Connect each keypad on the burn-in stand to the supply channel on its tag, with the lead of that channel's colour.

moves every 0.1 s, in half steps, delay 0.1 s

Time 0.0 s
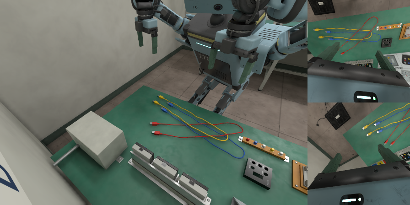C541 R489564420500600500556500417110e493527495 L558565359500600499556500417110e635515356

hold
B501502503
B502507511
B504514521
B506521532
B508527540
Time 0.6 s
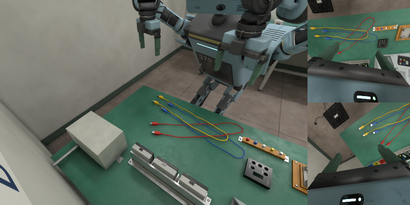C541 R493564411500600500559500419110e493527489 L564564354500600499559499419110e640515354

B509531546
B509533550
B509534552
B509533550
B508531546
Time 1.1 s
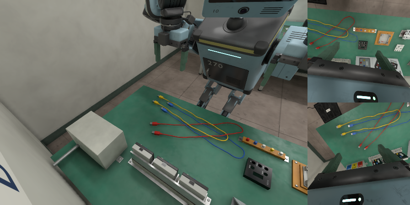C541 R515565374500600500573500432110e500527452 L595565330500600499573500432110e668515345

B507527542
B506522534
B505516525
B503509514
hold
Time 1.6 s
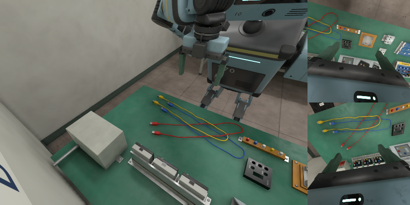C541 R534564350500600500581500442110e510527423 L619565317500600499581500442110e692515342

hold
R486510507499504502460 B500500500
R476524509499508504460
R463548512501524511460
R450570517500540518460
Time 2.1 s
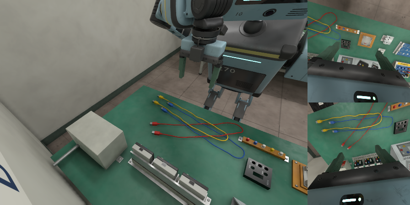C541 R531568351498600500578502438087e509528423 L620565317500600499581500442110e693515342

R445582521496548523460
R446586519494550524468e479508521
R451588516492550525500
R454588516489548525500
R453592517487548523500e480532501
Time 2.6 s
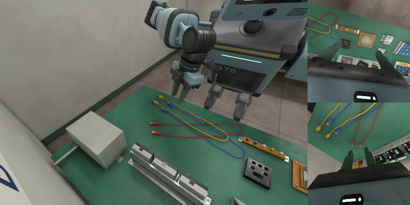C541 R517591356476597501541511410034e503531428 L620564317500600499581500442110e693515342

R454592516485546524500e477544496
R457594513485542524500
R460590510486538519500
R468576506488528514500
R476558503492516509500
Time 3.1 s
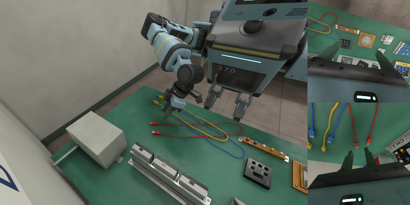C541 R505616360458591502502503400034e498541426 L620565317500600499581500442110e693515342

R486536501496508505500
R492518501
hold
hold
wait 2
R497506503
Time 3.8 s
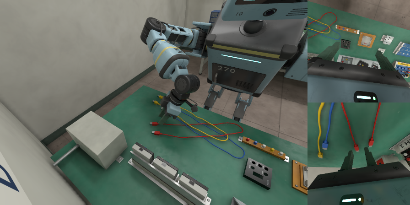C541 R502623360455589502496500400034e497546425 L620565317500600499581500442110e693515342

R491514508499502502500
R484524510
R481530510500504500500
R482532508500504500500
R485528505
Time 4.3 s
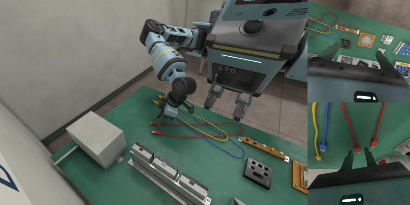C541 R499628362455589502495500400034e495548426 L620565317500600499581500442110e693515342

R489522504e498508499
R492516501e501500498
R496508499e500500500
R498504499
hold
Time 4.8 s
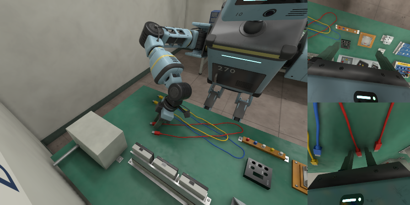C541 R497633363454589502494500400034e495550426 L620564317500600499581500442110e693515342

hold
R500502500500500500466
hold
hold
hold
